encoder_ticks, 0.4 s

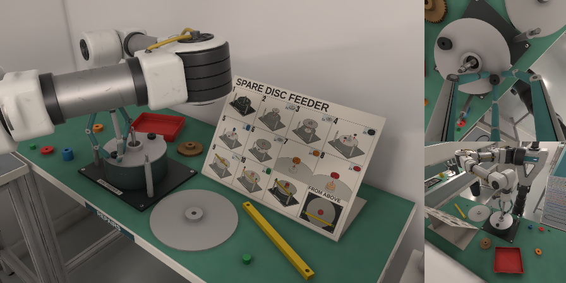R joints 98 37 -100 112 -87 83 67, 415 -62 100, 0 0 -100, -99 -15 0, 32, tips 0 -22 200, 20 11 199, -19 11 199. Torso joints 374. Base. Camera -64 -774 627, 67 54 -51, 62 -78 0
3165,2466,914,3326,1056,2993,2806,32,0,-22,200,20,11,199,-19,11,199,374,0,0,2048

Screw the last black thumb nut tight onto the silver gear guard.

3155,2466,926,3327,1049,2999,2124,32,0,-22,200,20,12,199,-19,11,200,374,0,0,2048
